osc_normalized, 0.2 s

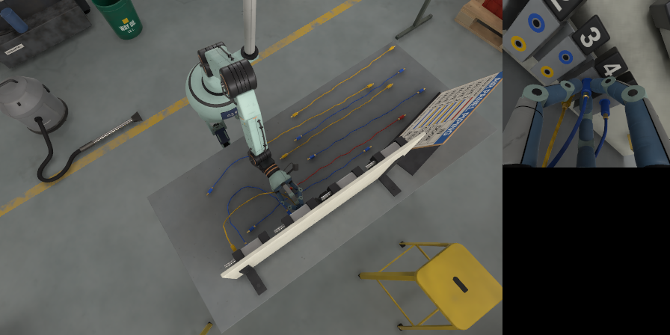R 654 -60 958, 99 3 -10, 7 -92 39, 13, tips 0 -15 146, 13 7 146, -13 7 146. Base. Camera 844 -285 2083, -35 13 -93, 54 84 -8

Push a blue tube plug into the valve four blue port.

[-0.010, -0.003, 0.004, 0.000, 0.000, 0.000, 0.64, 0.000, -0.026, -0.006, 0.028, 0.014, -0.005, -0.032, 0.017, -0.005, -0.002, 0.000, 0.000]
